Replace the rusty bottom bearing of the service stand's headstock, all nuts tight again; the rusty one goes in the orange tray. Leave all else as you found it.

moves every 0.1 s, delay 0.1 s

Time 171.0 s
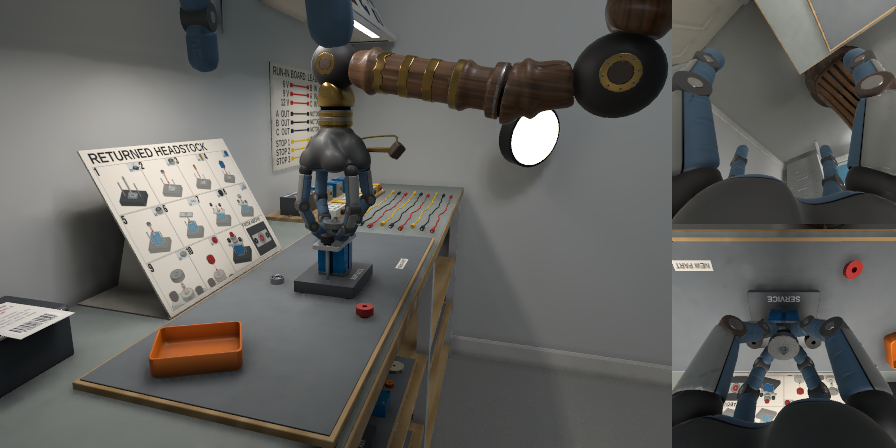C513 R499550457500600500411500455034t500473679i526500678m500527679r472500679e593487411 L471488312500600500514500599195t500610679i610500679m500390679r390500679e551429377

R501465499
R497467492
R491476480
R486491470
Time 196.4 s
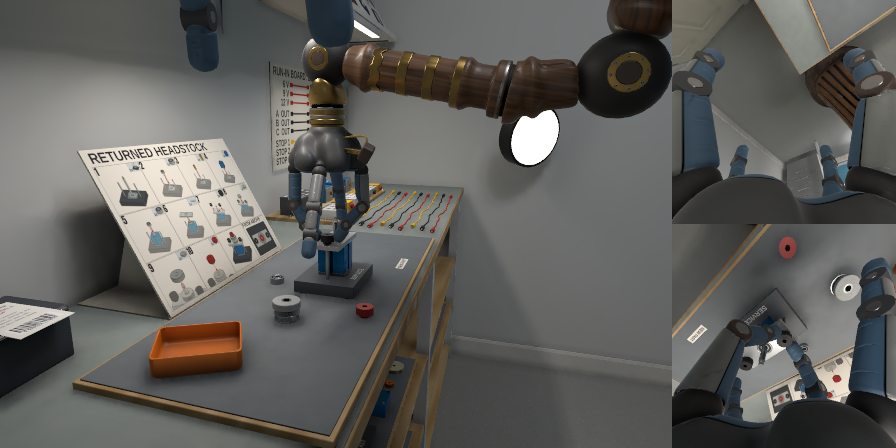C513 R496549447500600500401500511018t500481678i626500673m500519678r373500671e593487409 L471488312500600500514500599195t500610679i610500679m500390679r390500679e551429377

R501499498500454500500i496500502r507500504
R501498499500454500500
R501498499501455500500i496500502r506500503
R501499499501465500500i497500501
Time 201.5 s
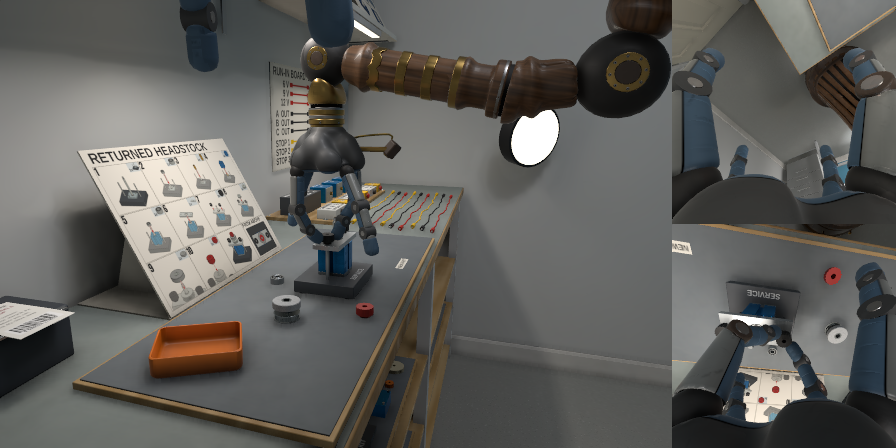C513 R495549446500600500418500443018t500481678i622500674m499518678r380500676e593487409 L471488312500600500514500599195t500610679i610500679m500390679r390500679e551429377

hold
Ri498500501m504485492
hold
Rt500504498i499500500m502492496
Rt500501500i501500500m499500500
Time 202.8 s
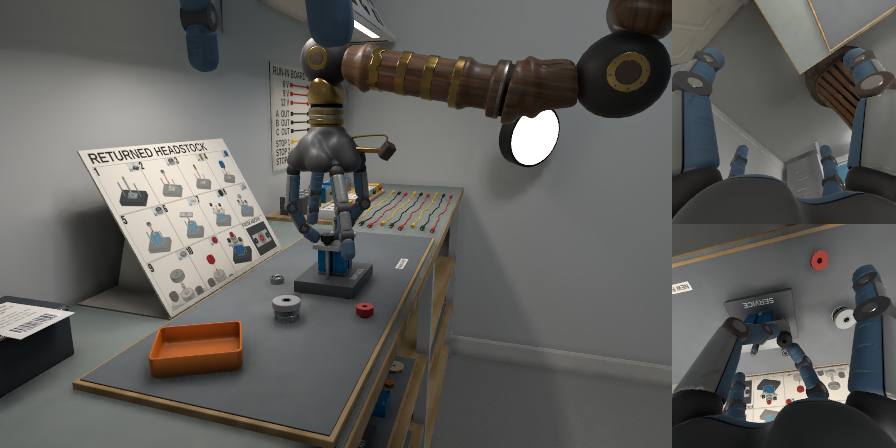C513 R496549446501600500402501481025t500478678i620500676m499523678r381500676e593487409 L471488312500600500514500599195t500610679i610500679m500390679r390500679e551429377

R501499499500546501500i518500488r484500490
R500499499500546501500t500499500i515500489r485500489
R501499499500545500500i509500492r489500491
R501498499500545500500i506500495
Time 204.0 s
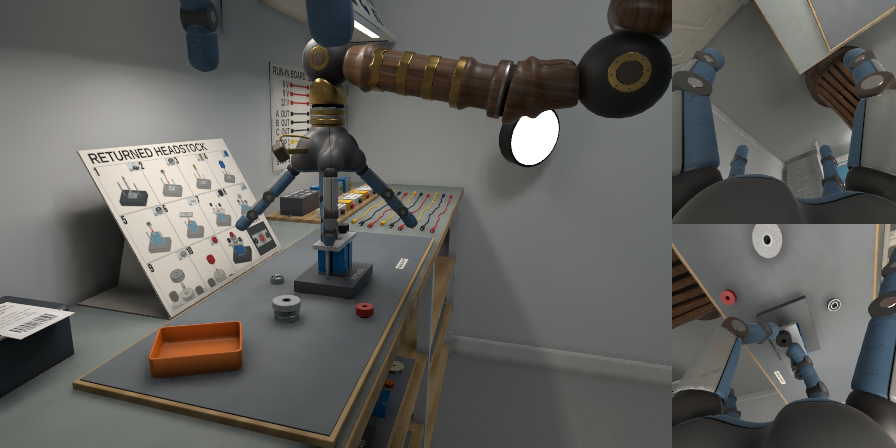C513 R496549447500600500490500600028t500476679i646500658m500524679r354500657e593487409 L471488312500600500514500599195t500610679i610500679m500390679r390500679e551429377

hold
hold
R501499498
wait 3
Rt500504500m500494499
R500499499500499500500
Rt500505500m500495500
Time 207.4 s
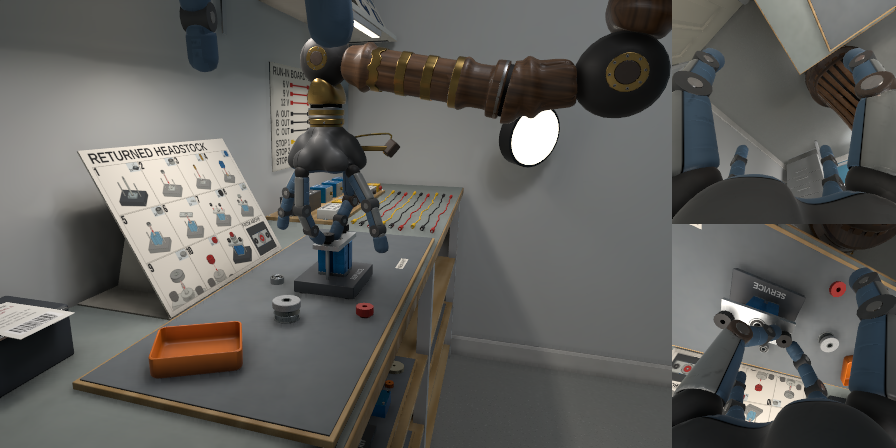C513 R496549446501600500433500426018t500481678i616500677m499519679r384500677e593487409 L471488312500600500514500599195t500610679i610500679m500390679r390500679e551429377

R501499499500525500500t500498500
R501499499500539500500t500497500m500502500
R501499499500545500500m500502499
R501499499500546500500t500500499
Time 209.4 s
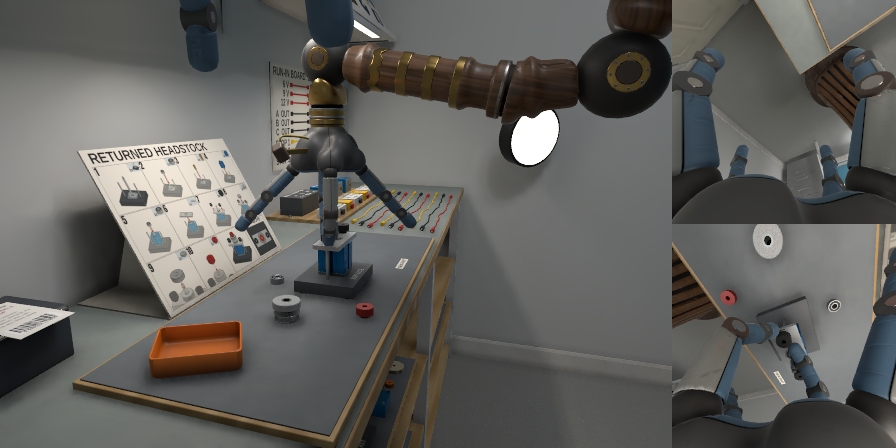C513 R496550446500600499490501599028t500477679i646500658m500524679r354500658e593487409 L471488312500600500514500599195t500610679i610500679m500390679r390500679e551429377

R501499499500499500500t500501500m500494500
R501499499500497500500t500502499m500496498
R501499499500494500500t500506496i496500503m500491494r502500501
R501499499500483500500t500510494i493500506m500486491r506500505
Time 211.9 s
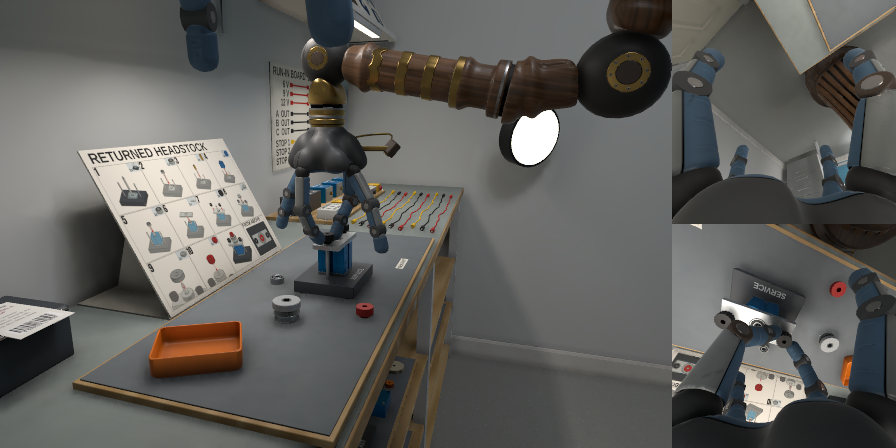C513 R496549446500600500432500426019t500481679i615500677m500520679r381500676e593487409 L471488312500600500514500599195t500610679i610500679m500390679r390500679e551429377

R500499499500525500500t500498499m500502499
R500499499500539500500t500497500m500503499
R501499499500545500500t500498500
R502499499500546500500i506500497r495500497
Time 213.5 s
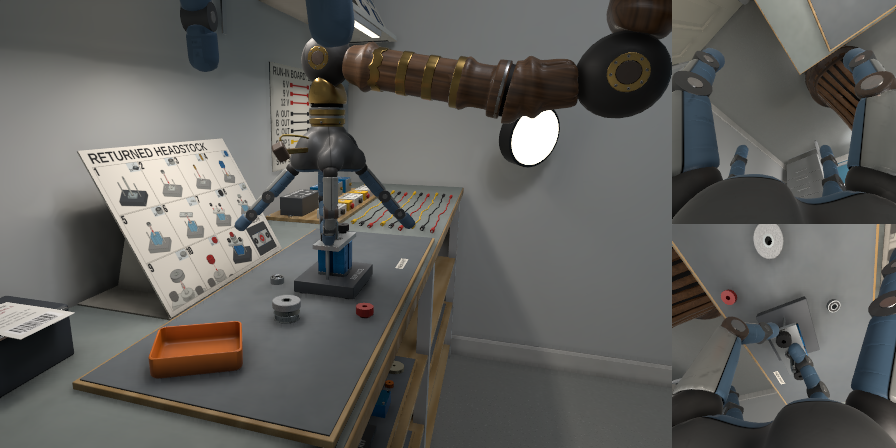C513 R496549446500600499490501600028t500476678i646500658m500524678r357500660e593487409 L471488312500600500514500599195t500610679i610500679m500390679r390500679e551429377

hold
Rt500504500m500496500r497500497
hold
R501499499500499500500t500504500m500496500r497500497
R501499499500498500500m500495500
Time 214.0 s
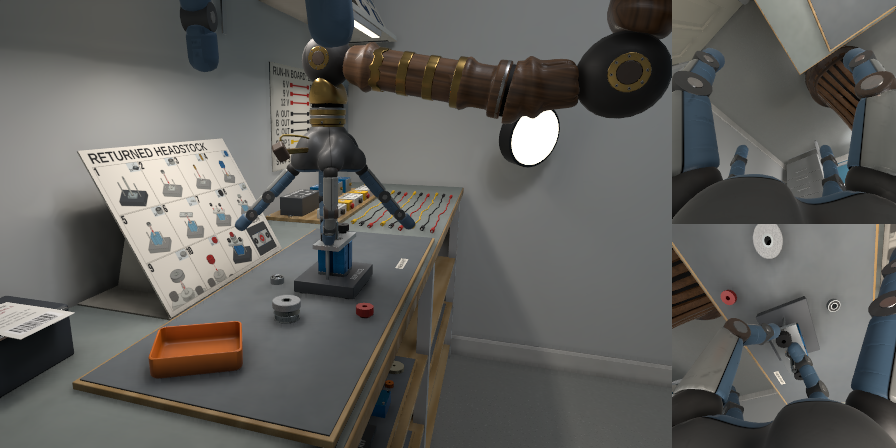C513 R496549446500600499490501599023t500479678i646500658m500521679r357500660e593487409 L471488312500600500514500599195t500610679i610500679m500390679r390500679e551429377

R501499499500495500500t500499500
R501499499501490500500t500502499m500497498r497500497
R501499499501476500500t500506497i497500502m500493495r499500499
R501499499500461500500t500511495i493500506m501488493r503500503
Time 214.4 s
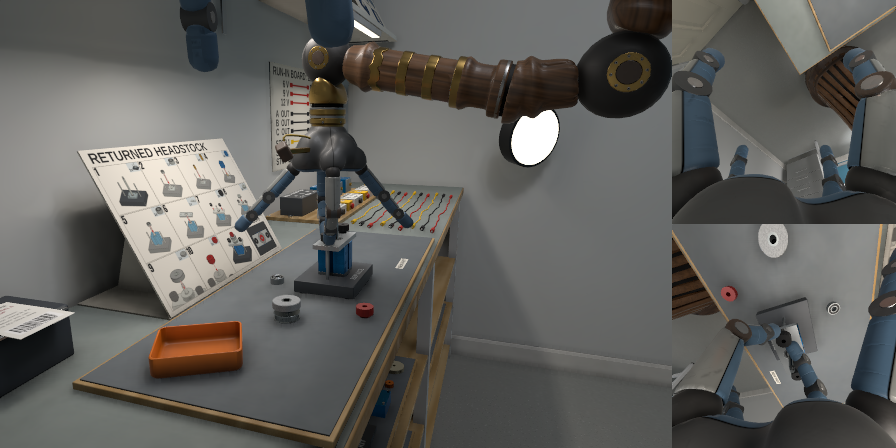C513 R496549447500600499484501599020t500479679i646500658m500519679r358500661e593487409 L471488312500600500514500599195t500610679i610500679m500390679r390500679e551429377

R501499499500455500500t500510495i492500506m501487493r506500505
R500498499500454500500i492500506m501487493r508500506
R500498499500454500500i492500506r508500506
R501498499500454500500i492500505
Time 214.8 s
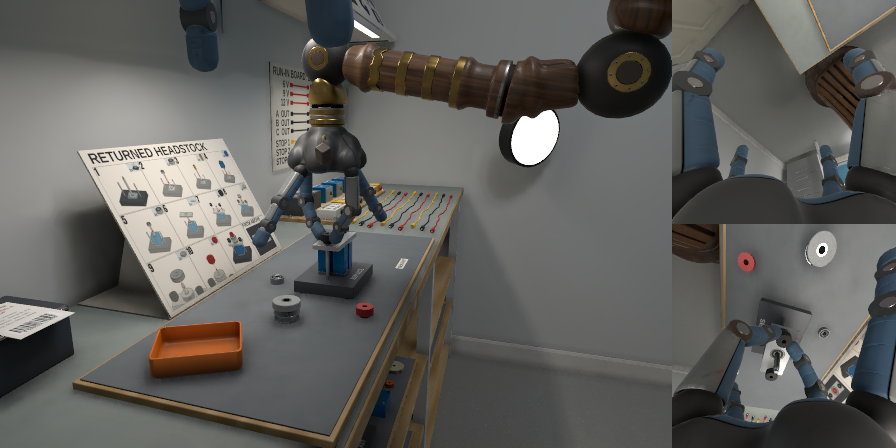C513 R496549447500600499426500567018t500481678i637500665m500518678r364500666e593487409 L471488312500600500514500599195t500610679i610500679m500390679r390500679e551429377

R501498499500454500500i492500505r504500503
R501498499501455500500i492500505m500487493
R501498499501455500500i492500505
R501498499500454500500i491500505
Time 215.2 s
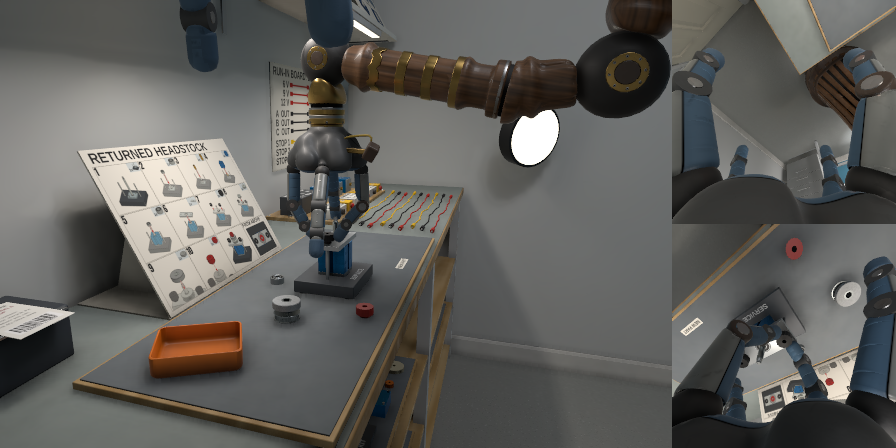C513 R496549447500600499401500511018t500481678i629500670m500518678r370500670e593487409 L471488312500600500514500599195t500610679i610500679m500390679r390500679e551429377

R501498499500454500500
R501498499500455500500
R501498499500465500500i496500502
R501498499500484500500
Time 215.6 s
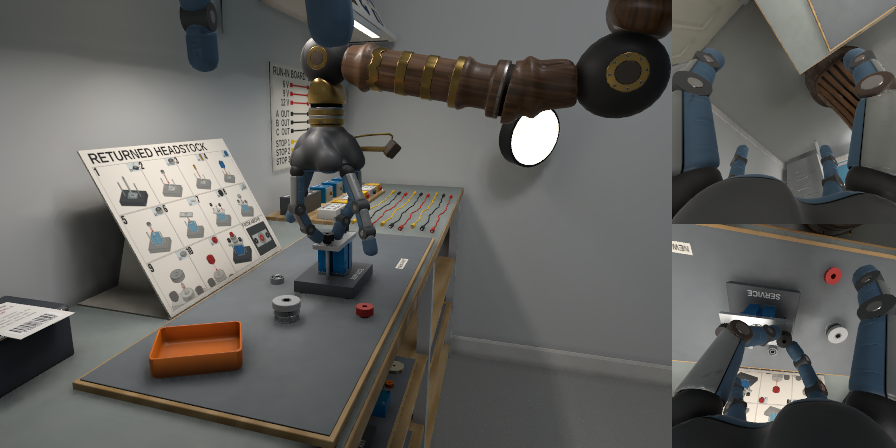C513 R496549447500600500418500443018t500481678i619500676m500519678r371500671e593487410 L471488312500600500514500599195t500610679i610500679m500390679r390500679e551429377

R501498499501496500500
hold
hold
R501499499500501500500t500504498m500493497
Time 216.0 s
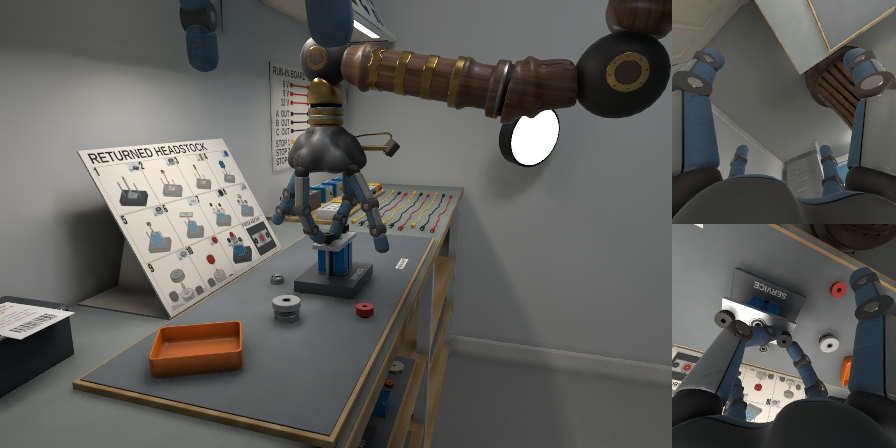C513 R496549446501600500433501425018t500482678i616500677m500519678r371500671e593487409 L471488312500600500514500599195t500610679i610500679m500390679r390500679e551429377

R501499499500502500500t500501500m500499500
R501498499500505500500t500499500m500501500
R501499499500510500500t500498500m500501500
R501499499500524500500t500498499m500502499
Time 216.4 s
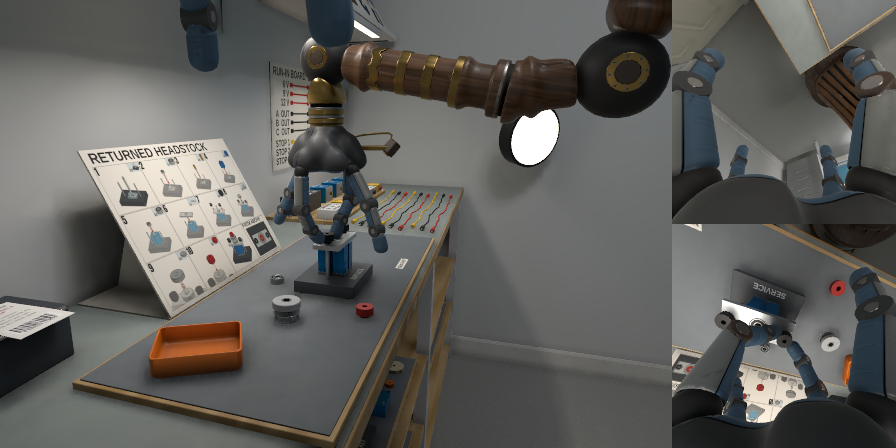C513 R496549447501600500431500427020t500481679i616500677m500520679r371500671e593487410 L471488312500600500514500599195t500610679i610500679m500390679r390500679e551429377

R501499499500539500500t500498499
R501499499500545500500t500499500
R501499499500546500500
R501499499500546500500i504500498m500501500r498500499
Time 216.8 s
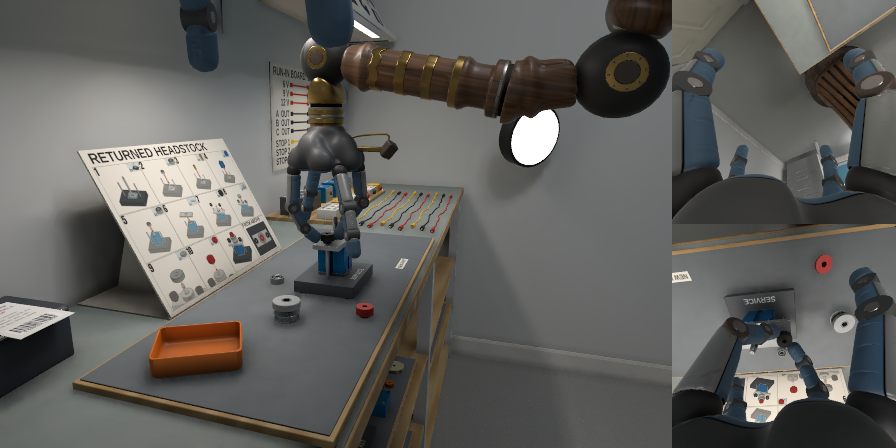C513 R496549447501600500404501472024t500478678i616500677m500522678r371500671e593487410 L471488312500600500514500599195t500610679i610500679m500390679r390500679e551429377

R501499499500546500500t500499500i516500491r492500494
R501499499500546500500i522500486r489500492
R501499499500546501500i519500487m500501501r491500493
R501499498500546501500t500499501i514500490
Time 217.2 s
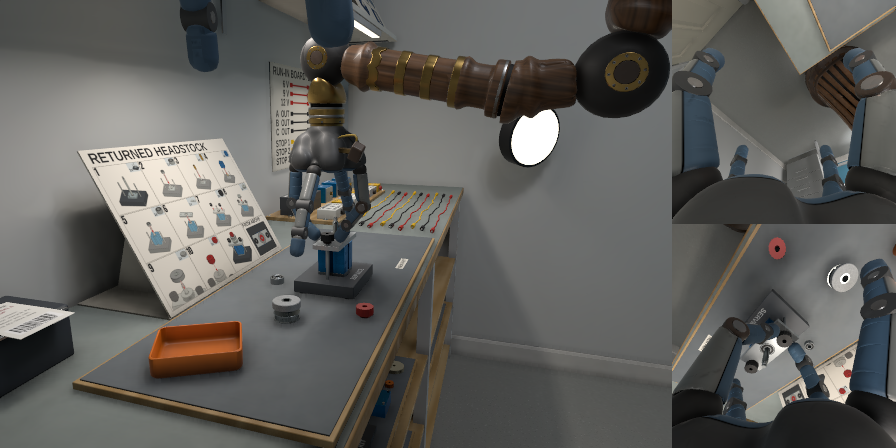C513 R496549447501600499409501542026t500477678i630500669m500523678r366500668e593487410 L471488312500600500514500599195t500610679i610500679m500390679r390500679e551429377

R501499498500546500500i508500494r495500496
R501499499500545500500i505500496
R501499499500545500500r495500496
R501499499500535500500i503500497r495500495
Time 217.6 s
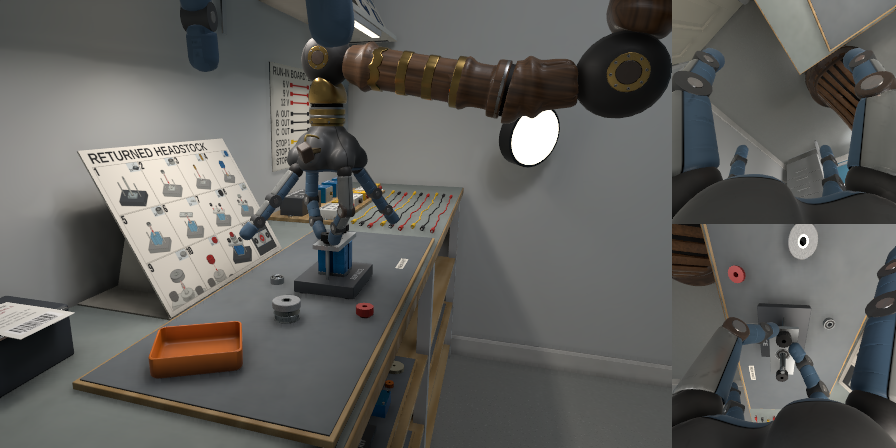C513 R496549447500600499459501591028t500476679i644500660m500524679r361500663e593487409 L471488312500600500514500599195t500610679i610500679m500390679r390500679e551429377

R501499499500516500500i501500498r495500495
R501499499500504500500i501500499
Ri504500496r495500496
Ri505500496
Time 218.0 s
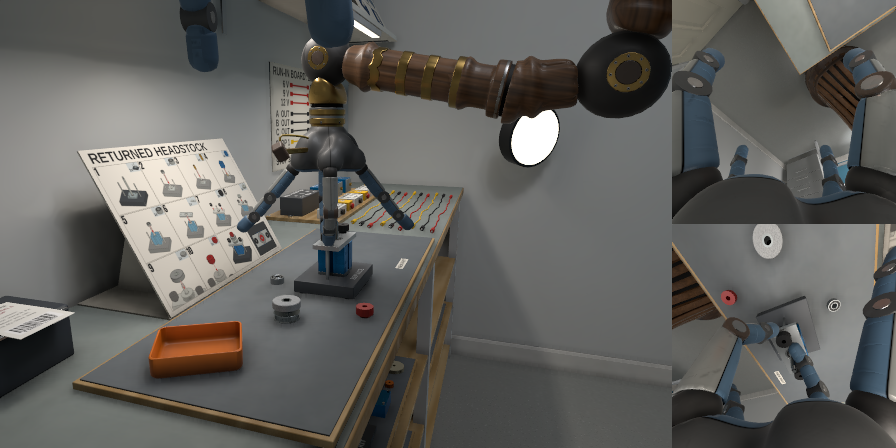C513 R496549446500600499491501600028t500476679i642500661m500524679r359500662e593487409 L471488312500600500514500599195t500610679i610500679m500390679r390500679e551429377

Rt500506500i503500497m500494500
R501499499500499500500r497500497
Rt500506499m500494499
R501499499500499500500t500502499m500498499
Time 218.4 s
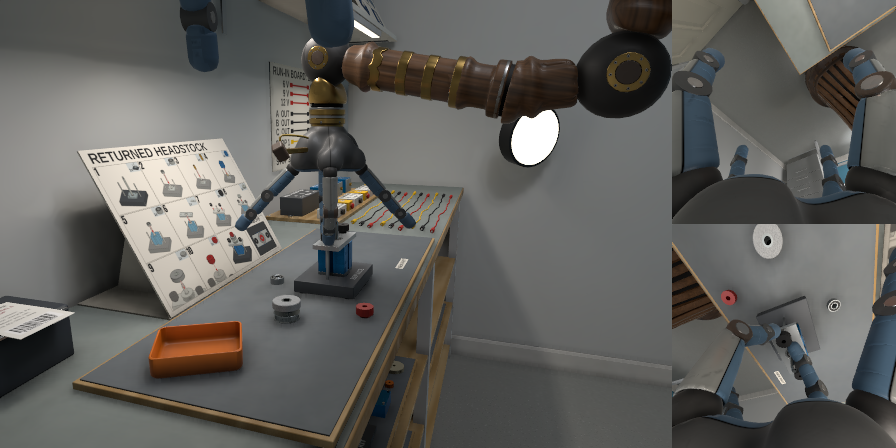C513 R496549446500600499490501599021t500480680i645500658m500520680r356500660e593487409 L471488312500600500514500599195t500610679i610500679m500390679r390500679e551429377

R501499499501497500500t500506497i498500502m500492496r498500498
R501499499501494500500t500509495i493500506m500487493r501500501
R501499499500483500500t500512494i492500506m500484491r506500504
R501498499500467500500t500511494i492500506r508500506
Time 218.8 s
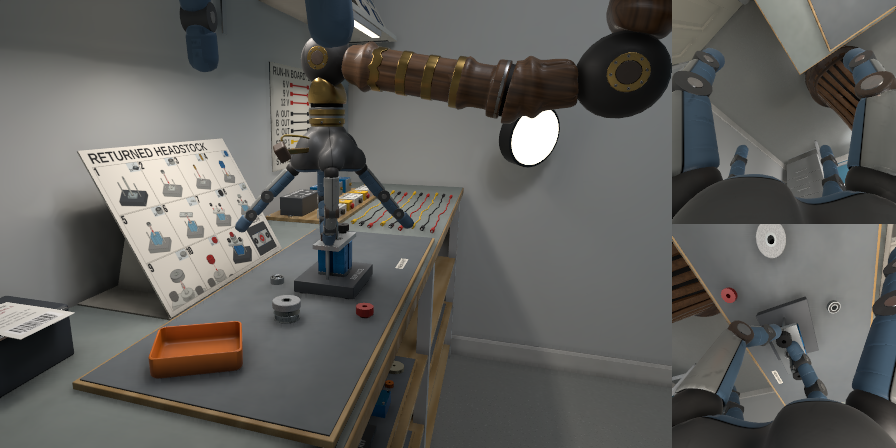C513 R496549446500600500486500599019t500481679i645500658m500519679r358500661e593487409 L471488312500600500514500599195t500610679i610500679m500390679r390500679e551429377

R501498499500457501500t500511494i492500506r508500506
R501498499500454500500i492500505r508500505
R501498499500454500500i492500505r508500505
R500498499500454500500i492500505r507500505
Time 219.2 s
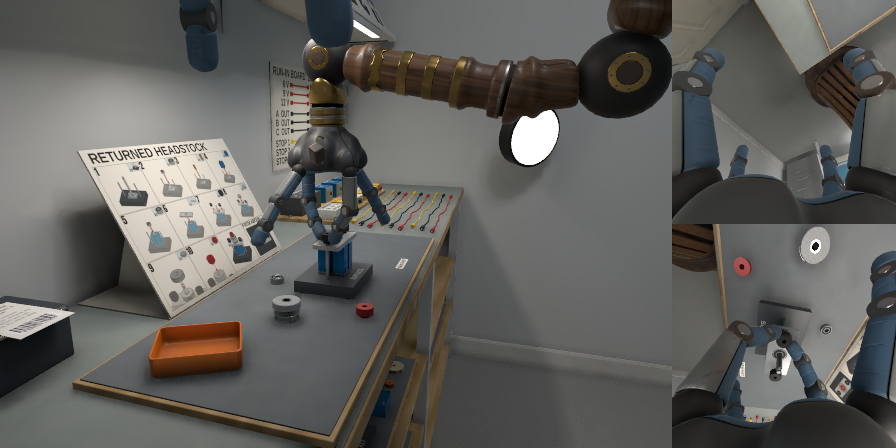C513 R496549446500600499432501573018t500482679i633500668m500519679r368500669e593487409 L471488312500600500514500599195t500610679i610500679m500390679r390500679e551429377

R500498499500454500500i492500505r508500505
R501498499500455500500i491500505r504500502
R501498499500455500500i491500504r499500499
R501498499501454500500i493500503r500500499
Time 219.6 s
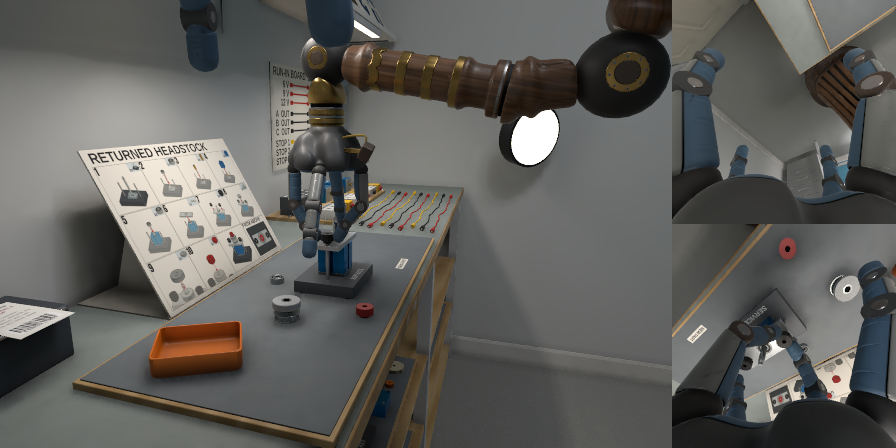C513 R496549446500600499401501511018t500482679i623500674m500519679r378500675e593487409 L471488312500600500514500599195t500610679i610500679m500390679r390500679e551429377

R501498499501454500500r503500501
R501498499500454500500
R501498499500458500500r506500503
R501498499500474500500
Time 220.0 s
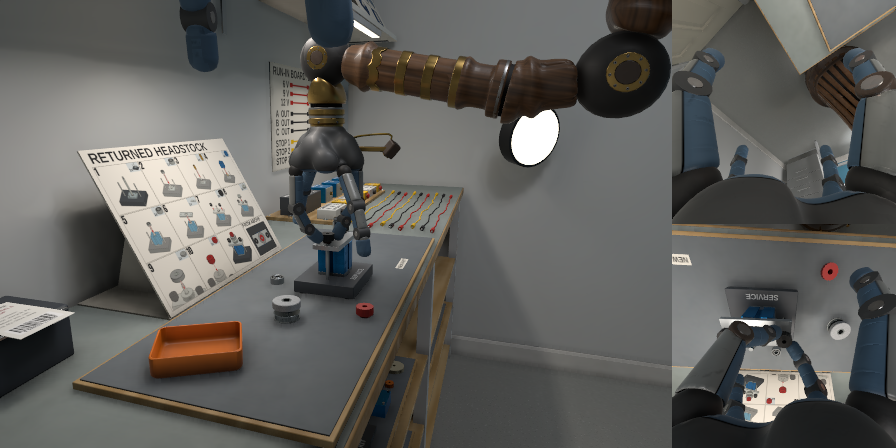C513 R496549446501600500418500443018t500482679i616500676m500519679r379500675e593487409 L471488312500600500514500599195t500610679i610500679m500390679r390500679e551429377

hold
hold
hold
hold
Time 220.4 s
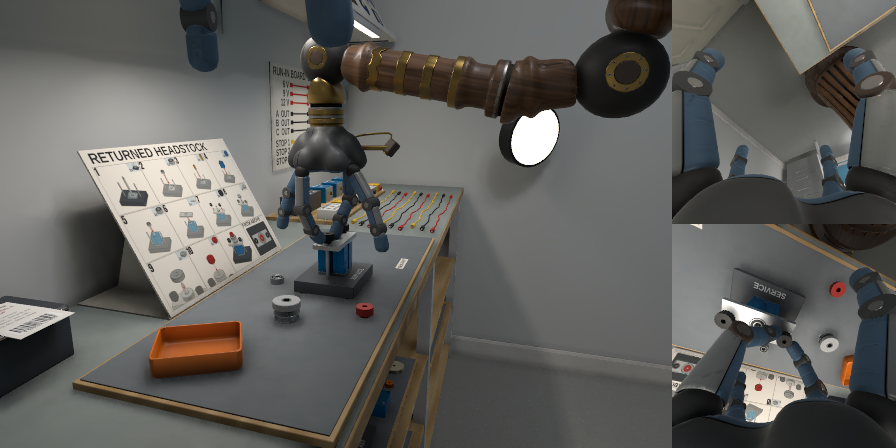C513 R496549446501600500433500426017t500482679i616500676m500519679r383500677e593487410 L471488312500600500514500599195t500610679i610500679m500390679r390500679e551429377

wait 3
Rt500505497m500492496
R501497499t500499500m500499500
R501497499500504500500m500501500
R501498499500511500500t500499500m500501500
R501499499500525500500t500498500m500502499
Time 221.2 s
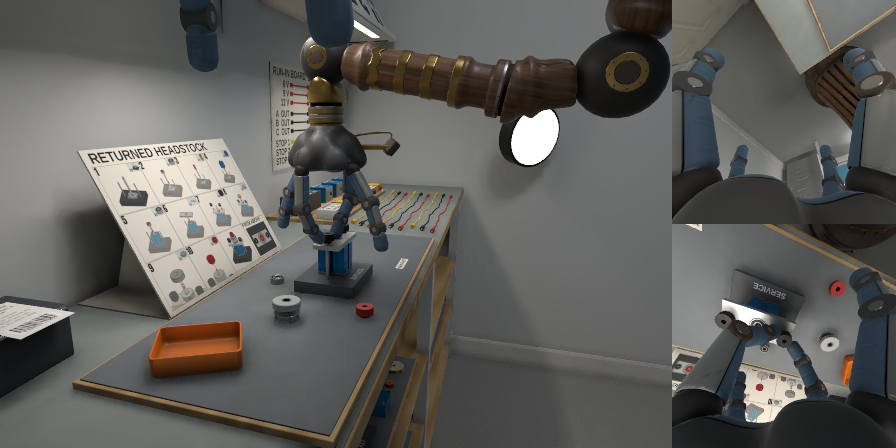C513 R496549446501600500431500428021t500480679i616500676m500520680r384500677e593487410 L471488312500600500514500599195t500610679i610500679m500390679r390500679e551429377

R501499499501539500500t500497500m500502499
R501499499501545500500t500497500m500503500
R501499499500546501500i505500498m500502500r495500497
R501499499500546501500i517500491r483500490
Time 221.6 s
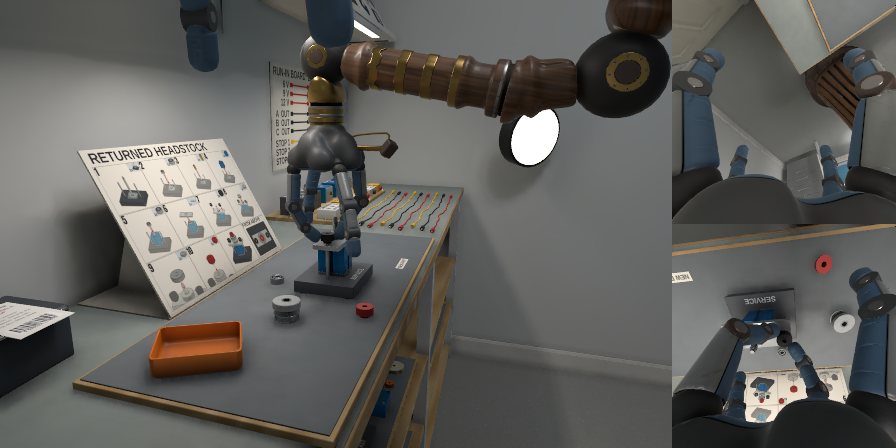C513 R496549447501600500404501473026t500477679i616500676m500523679r384500677e593487409 L471488312500600500514500599195t500610679i610500679m500390679r390500679e551429377

R501499499500546500500i520500488r480500488
R501499499500546500500i519500488r484500490
R501499499500546500500i513500491r487500491
R501499499500545500500i508500493r491500493
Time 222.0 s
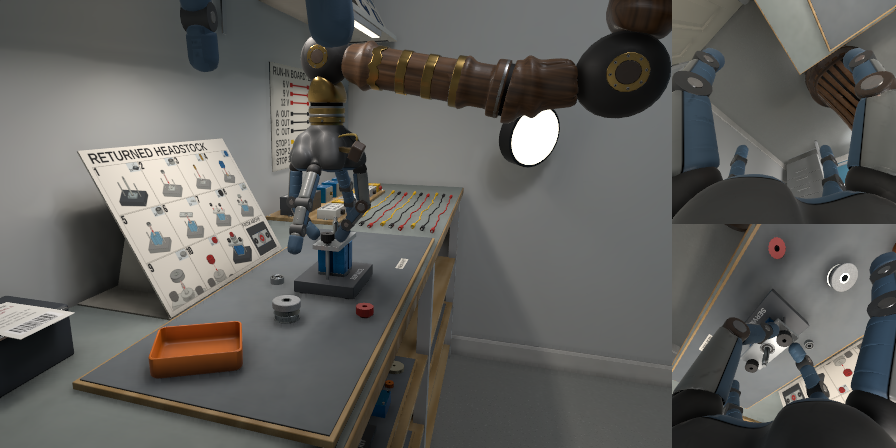C513 R496549447500600500406500534028t500477679i633500667m500524679r366500667e593487409 L471488312500600500514500599195t500610679i610500679m500390679r390500679e551429377

R500499499500545501500i504500496r494500495
R501499499500546501500i503500497r497500497
R501499498500546500500
R501499498500535500500r499500499
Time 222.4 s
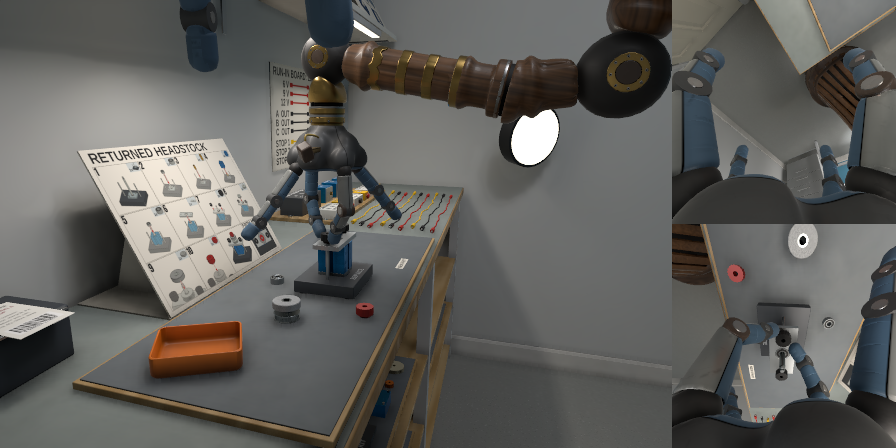C513 R495549447500600500451500587028t500477679i641500662m500524679r356500659e593487409 L471488312500600500514500599195t500610679i610500679m500390679r390500679e551429377

R501499499500516500500i505500496
hold
Ri503500497
hold
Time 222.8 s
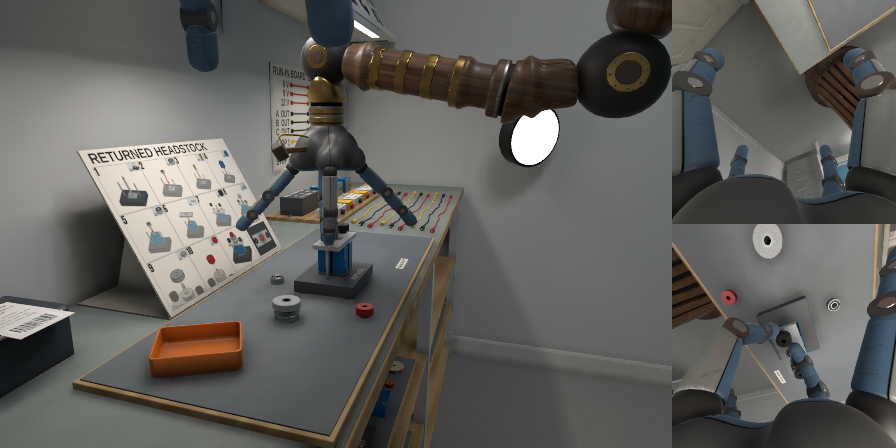C513 R496549446500600500490500600028t500477679i644500659m500524679r354500658e593487409 L471488312500600500514500599195t500610679i610500679m500390679r390500679e551429377

hold
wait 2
R501500499
hold
hold
